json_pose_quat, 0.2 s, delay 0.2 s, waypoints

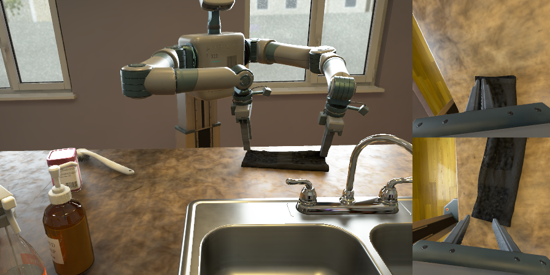R 501 -175 1073, -7 20 -98, 68 -70 -19, 65. L 698 19 1045, -22 10 -97, 68 -70 -23, 4. Camera 1354 -935 1541, -77 52 -37, 57 82 -3
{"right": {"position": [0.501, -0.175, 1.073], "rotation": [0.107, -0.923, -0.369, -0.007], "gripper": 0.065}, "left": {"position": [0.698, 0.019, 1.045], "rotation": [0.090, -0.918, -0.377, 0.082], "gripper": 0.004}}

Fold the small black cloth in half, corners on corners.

{"right": {"position": [0.482, -0.196, 1.131], "rotation": [0.035, -0.925, -0.373, -0.061]}, "left": {"position": [0.698, 0.019, 1.046], "rotation": [0.087, -0.919, -0.377, 0.080], "gripper": 0.000}}
